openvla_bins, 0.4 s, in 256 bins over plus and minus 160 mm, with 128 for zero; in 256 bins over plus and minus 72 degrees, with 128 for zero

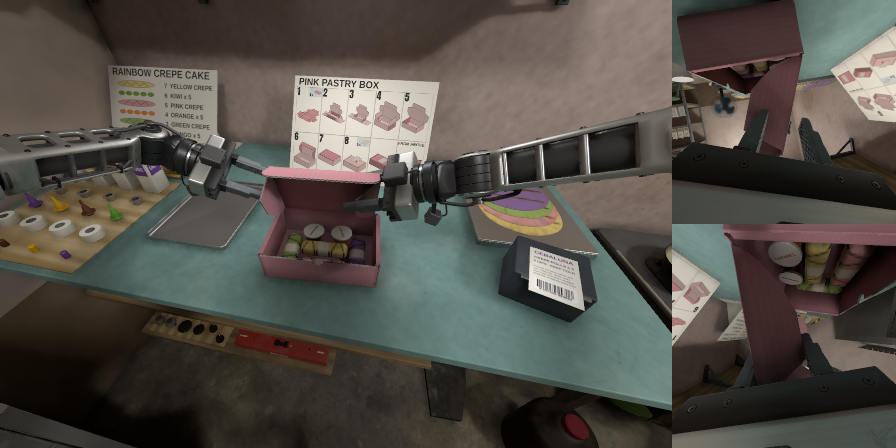R 31 -58 487, -86 7 51, -18 89 -43, 47. L -145 -80 512, 92 30 25, 18 -89 43, 44. Base. Camera 438, 0 -75 -66

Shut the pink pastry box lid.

128 126 129 128 128 128 53 134 123 130 128 128 128 43 128 128 128
